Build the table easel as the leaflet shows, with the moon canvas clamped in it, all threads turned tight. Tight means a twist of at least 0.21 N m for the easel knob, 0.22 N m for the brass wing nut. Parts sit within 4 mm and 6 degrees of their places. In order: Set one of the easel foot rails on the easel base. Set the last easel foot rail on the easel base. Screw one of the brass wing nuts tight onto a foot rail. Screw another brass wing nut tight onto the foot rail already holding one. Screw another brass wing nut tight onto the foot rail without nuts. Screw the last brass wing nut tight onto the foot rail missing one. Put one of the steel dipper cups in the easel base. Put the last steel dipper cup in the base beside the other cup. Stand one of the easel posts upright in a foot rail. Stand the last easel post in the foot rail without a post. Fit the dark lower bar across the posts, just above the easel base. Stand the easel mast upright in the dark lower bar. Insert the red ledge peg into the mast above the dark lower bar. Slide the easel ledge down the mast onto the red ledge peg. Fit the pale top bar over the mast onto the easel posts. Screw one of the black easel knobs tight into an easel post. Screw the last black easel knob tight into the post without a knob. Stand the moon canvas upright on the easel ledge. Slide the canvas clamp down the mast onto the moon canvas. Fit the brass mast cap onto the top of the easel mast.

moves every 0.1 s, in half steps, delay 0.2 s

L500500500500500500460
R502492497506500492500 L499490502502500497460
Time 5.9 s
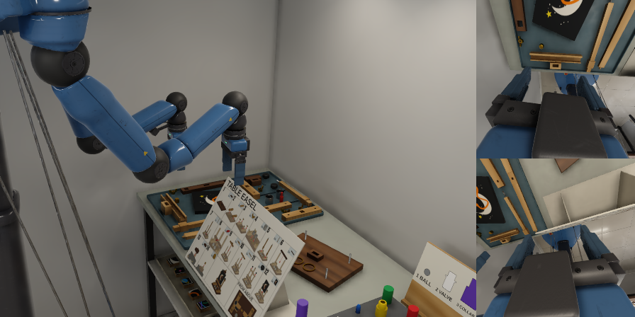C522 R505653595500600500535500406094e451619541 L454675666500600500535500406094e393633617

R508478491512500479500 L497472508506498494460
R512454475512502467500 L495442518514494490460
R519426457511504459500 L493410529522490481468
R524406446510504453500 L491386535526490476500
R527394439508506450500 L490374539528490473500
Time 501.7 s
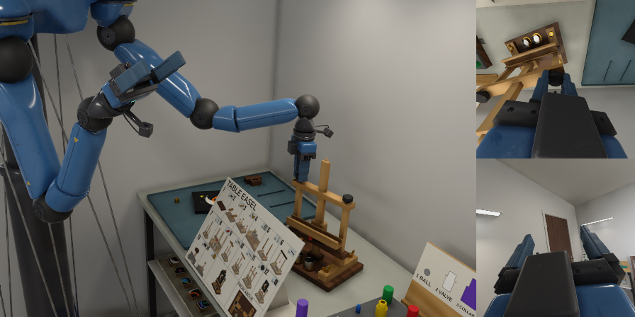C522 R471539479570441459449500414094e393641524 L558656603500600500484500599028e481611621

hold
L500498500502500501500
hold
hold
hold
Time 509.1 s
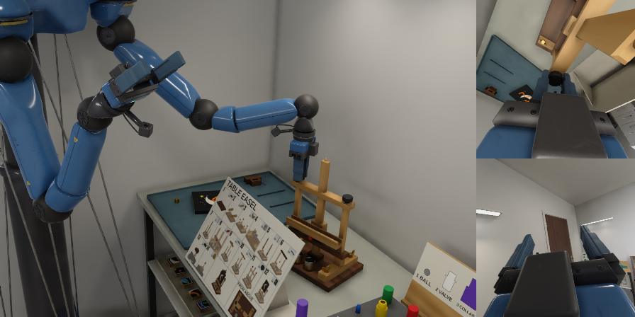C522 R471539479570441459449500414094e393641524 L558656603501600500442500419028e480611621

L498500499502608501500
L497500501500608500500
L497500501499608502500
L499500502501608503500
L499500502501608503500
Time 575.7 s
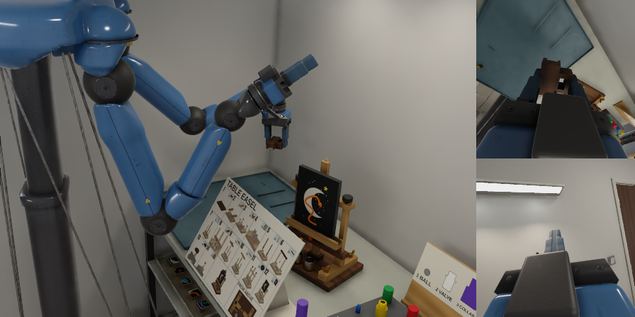C522 R549547533581442507508500400000e459648525 L545655671509600503592493460054e469627647

L538456385489458486500
L538458385487458490500
L536458384485458493500
L536458384484458497500
L534458384486456502500
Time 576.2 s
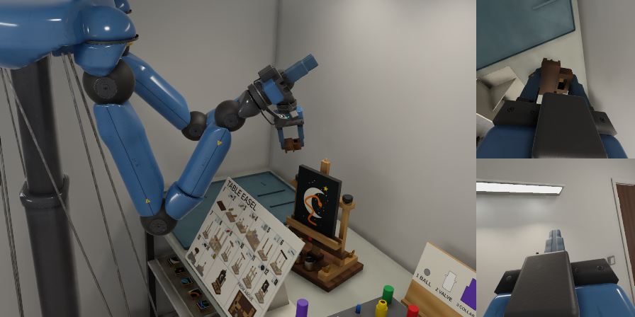C522 R549547533581442507508500400000e459648525 L556644639522598502598478501054e473625632

L531458384486456507500
L529458385489458515500
L528460387491458520500
L526462400495462520500
L522468415501466518500
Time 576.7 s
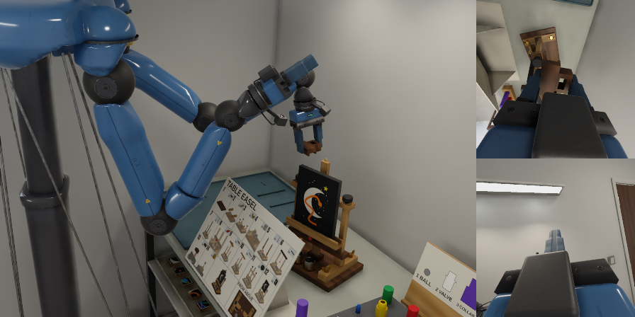C522 R549547533581442507508500400000e459648525 L565632607516599498589486543054e485611617

L515478434500474513500
L510492454500482509500
L505504476499490506500
L502512492
L500512500500498500500
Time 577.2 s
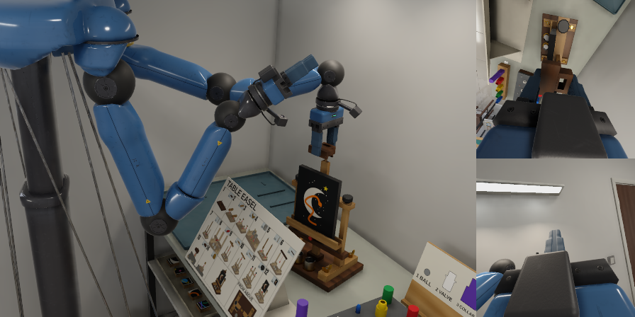C522 R549547533581442507508500400000e459648525 L571626585501600500575499566054e494584605

L499506502
hold
hold
hold
hold
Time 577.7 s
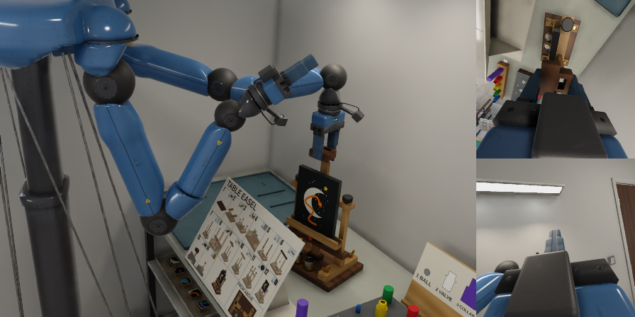C522 R549547533581442507509500400000e459648525 L571628584500600500573500568054e495583605

hold
L500502500
L498506499498502499500
L498512499
L498520499
L500520500
L500516500
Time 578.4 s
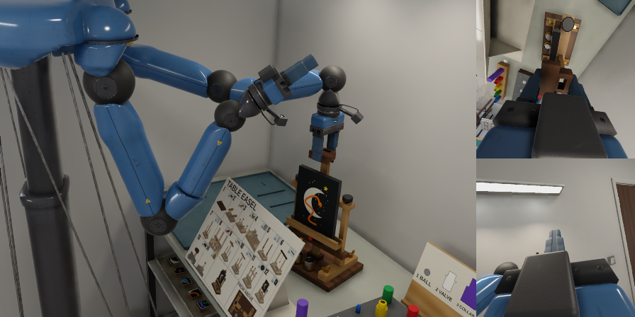C522 R549547533581442507509500400000e459648525 L571630584500600499574500567054e494584605

L500512500
L500510500
hold
hold
hold
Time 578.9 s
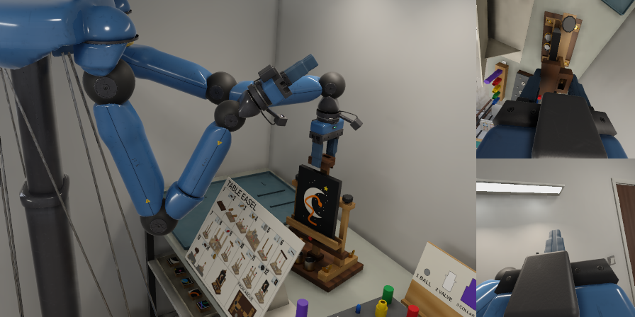C522 R549547533581442507509500400000e459648525 L571634584500600499574500567054e494586605

L498506499
L498514499
L500522500
L500526500
L500522500
L500516500
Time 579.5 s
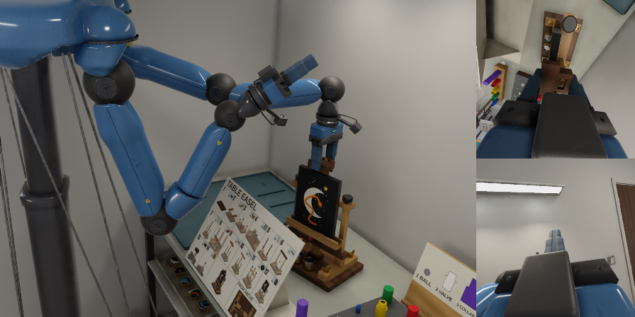C522 R549547533581442507509500400000e459648525 L571637584500600499574500567054e494587605

L500512500
L498510499
hold
hold
hold
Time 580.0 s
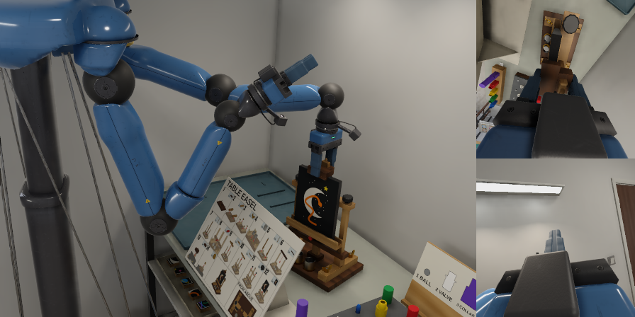C522 R549547533581442507509500400000e459648525 L571641584500600500574500567054e493587605

L502500501
hold
hold
hold
hold
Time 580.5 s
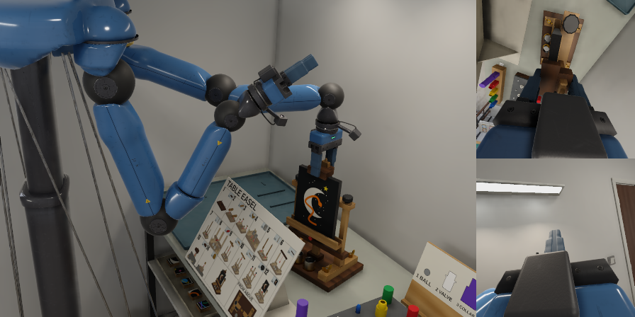C522 R549547533581442507509500400000e459648525 L571641584500600499574500567054e493587605

hold
hold
hold
L500500500500500500510
L500500500500500500509
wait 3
L500494500
L498486499
L494478504
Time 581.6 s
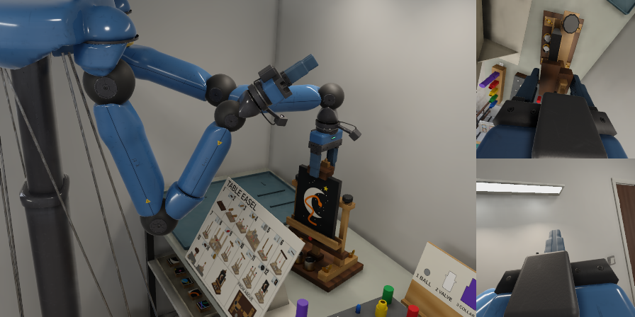C522 R549547533581442507509500400000e459648525 L571642584500600499574500567063e493587605

L491472509499498502500
L481484522500496500500
L468506536500496496500
L456526548500496491500
L451532554500494487500
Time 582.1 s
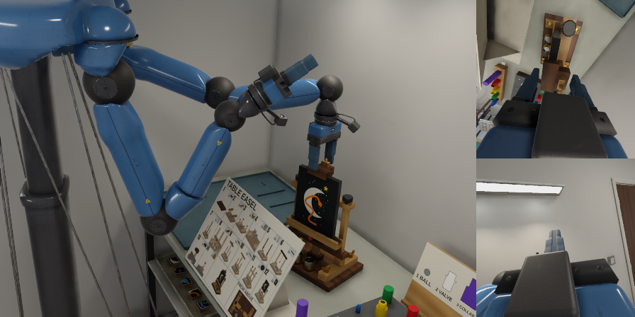C522 R549547533581442507509500400000e459648525 L569636586500600499573500569063e492592606

L446536559499492482500
L441540565498492479500
L433546575500490480500
L425548582504488482500
L421550585505488489500
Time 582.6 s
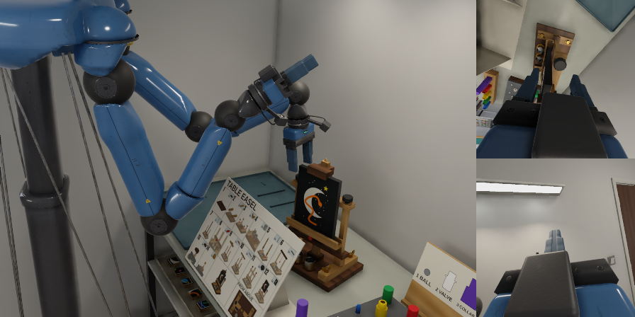C522 R549547533581442507509500400000e459648525 L557644600513599499569492572063e475622615

L420552587506488496500
L420552588509488500500
L415554584509488504500
L410554580509486509500
L408556574510488511500
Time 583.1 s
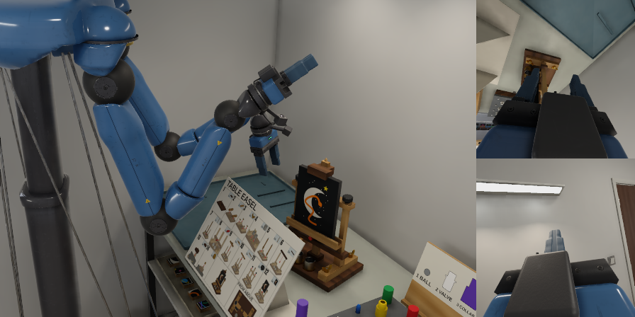C522 R549547533581442507509500400000e459648525 L533659625524597505558481579063e450642625

L404558570510488516500
L401560567509488518500
L399560566509490519500
L400558564509490524500
L398558563510488527500
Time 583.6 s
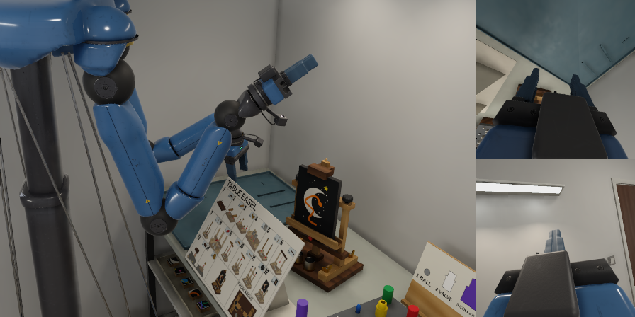C522 R549547533581442507509500400000e459648525 L507675645512598516551480584063e427650629

L398558563509490528500
L398558563505490531500
L396556562505490533500
L396556562501492536500
L399554561499492535500
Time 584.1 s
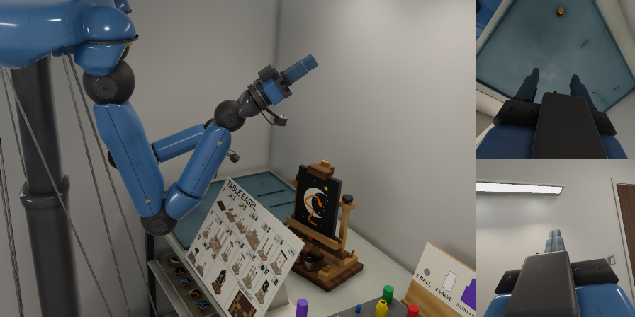C522 R549547533581442507509500400000e459648525 L482690661489597522547485587063e412652628

L406550556500492529500
L423546548501494522500
L446538535502498514500
L468530521501500507500
L487524509501500503500
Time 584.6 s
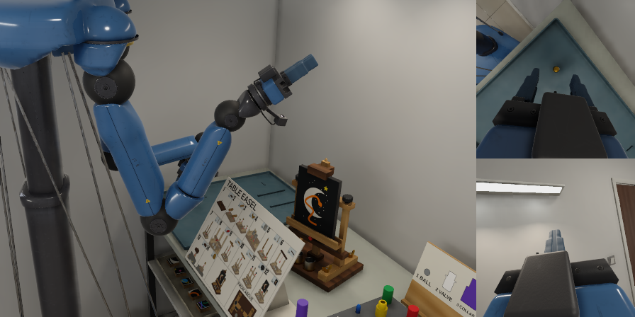C522 R549547533581442507509500400000e459648525 L454705678459589520542499591063e408652627

L498516504
L502508501
L503502499500500500500
hold
hold
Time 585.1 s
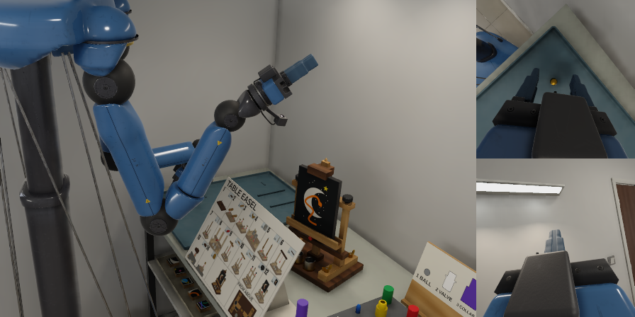C522 R549547533581442507509500400000e459648525 L448712682455587521541500591063e408652627

hold
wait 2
L499506502
L499516502
L499526502
L500532500
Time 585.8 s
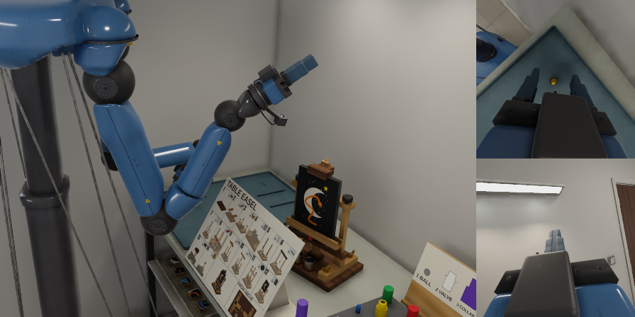C522 R549547533581442507509500400000e459648525 L448712682455587520541500591063e408652627

L500528500
L500520500
hold
hold
hold
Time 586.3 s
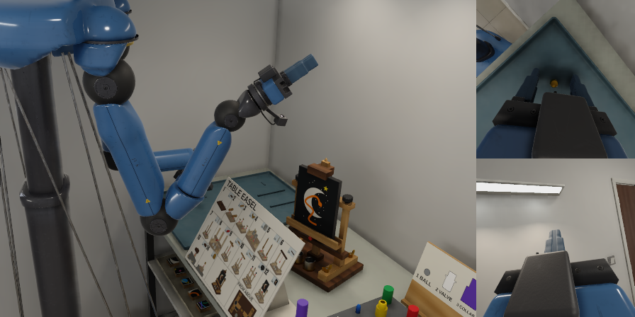C522 R549547533581442507509500400000e459648525 L448720682454587520541500591063e409652628

L498500499500500500460
L500500500500500500460
L500500500500500500460
L500500500500500500460
L500500500500500500460
L500498500500500500470
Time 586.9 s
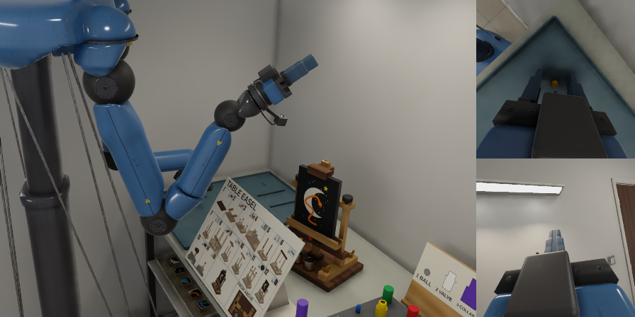C522 R549547533581442507509500400000e459648525 L448720682454587520541500591044e409652628

hold
hold
hold
hold
L500494500
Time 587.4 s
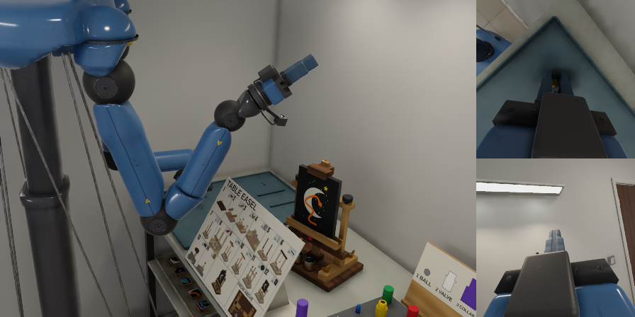C522 R549547533581442507509500400000e459648525 L448720682454587520541500591017e409652627

L500484500
L503470499500502500500
L507456494496506500500
L524448482490516498500
L547446465481532493500
L569442450475548488500
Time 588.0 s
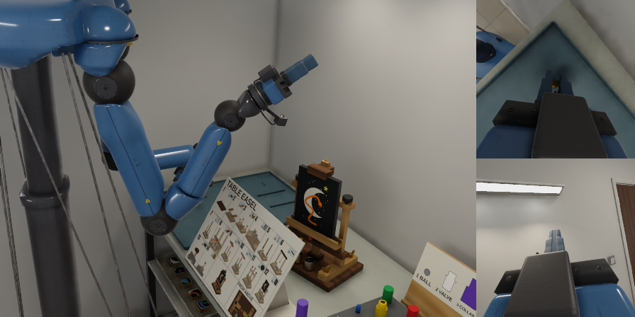C522 R549547533581442507509500400000e459648525 L449715681455587521543501590017e408652627

L585436440473560481500
L595430434475568473500
L598428431478572470500
L598428431480574471500
L598428431485576471500
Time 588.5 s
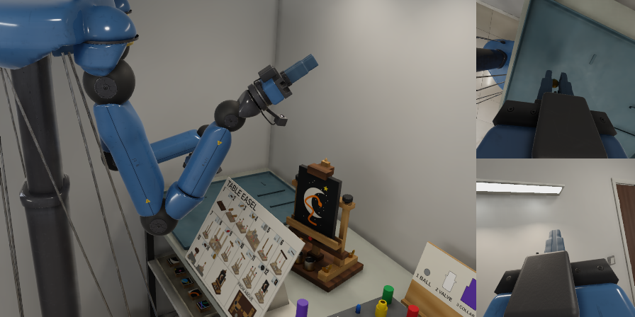C522 R549547533581442507508500400000e459648525 L469696667478596518581507558017e408652627

L598426431488578473500
L597424428490578473500
L597424428494578475500
L597424428498578475500
L597426428500578476500
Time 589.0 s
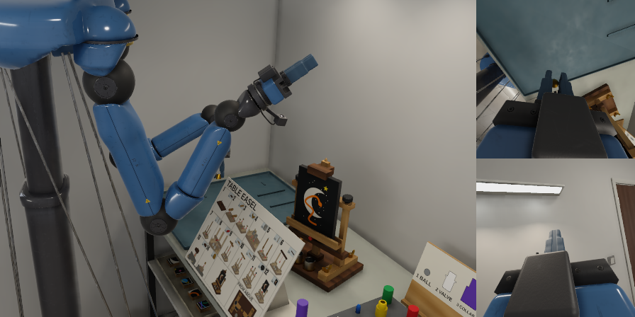C522 R549547533581442507508500400000e459648525 L495676648514599508599487490017e416652629

L596430425503578479500
L596434425506578483500
L597436424508578484500
L598440422507578485500
L595442423508578488500
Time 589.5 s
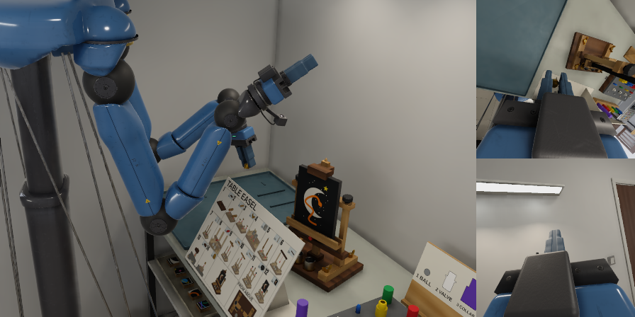C522 R549547533581442507508500400000e459648525 L519658630532594493567472431017e437648629

L592440424510576489500
L592440424510574489500
L594440425510574487500
L594440425510574483500
L593442426511570476500
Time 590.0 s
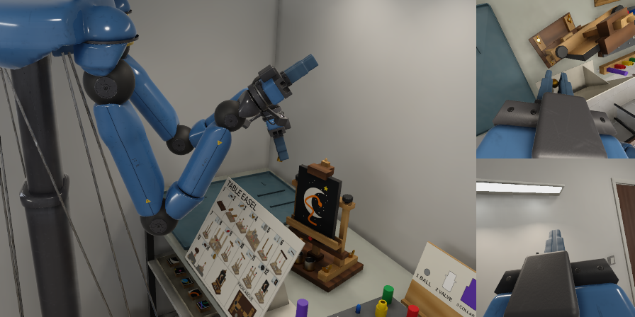C522 R549547533581442507508500400000e459648525 L545642608531592476500475403017e465633625

L589444431510564469500
L574456444507552470500
L551476462505536476500
L530496478503520484500
L512510492
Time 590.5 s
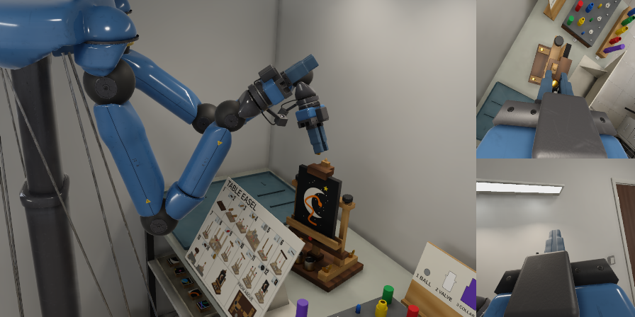C522 R549547533581442507508500400000e459648525 L571626587531588465433494426017e484612617

L502514501501502498500
hold
hold
hold
hold
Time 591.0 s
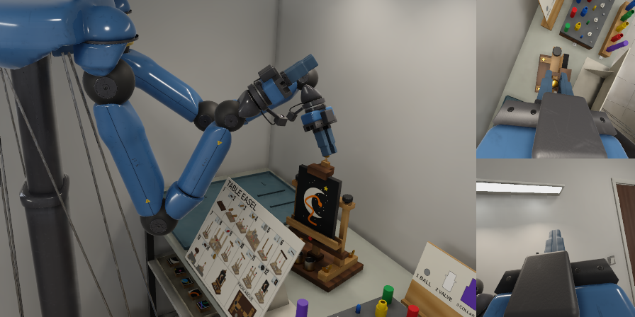C522 R549547533581442507509500400000e459648525 L575627584534586463426500433017e484611616

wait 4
L499500497
L500502496
L499506497
L500508500
L500508500
